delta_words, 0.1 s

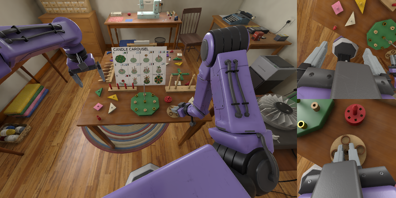R 182 634 398, -39 77 51, 79 0 61, 15. L -274 357 387, 0 100 0, 92 0 39, 94. Base. Camera 1423, 0 79 61, 100 0 0

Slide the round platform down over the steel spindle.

R up 7 close 7 L right 0
